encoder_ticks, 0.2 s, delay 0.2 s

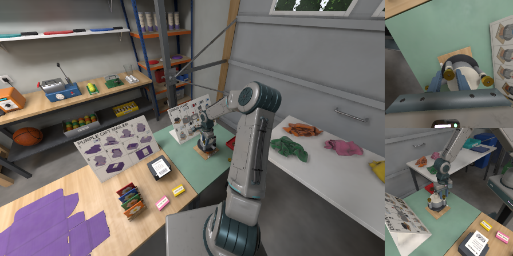R joints 31 42 32 105 -32 42 -86, 563 -58 156, 1 1 -100, 97 26 1, 34. Torso joints 605. Base. Camera 5 135 822, 72 -13 -68, -18 -98 0
2400,2528,2417,3240,1686,2526,1069,34,605,0,0,2048

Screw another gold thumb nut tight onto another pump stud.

2473,2565,2523,3241,1583,2564,677,34,605,0,0,2048
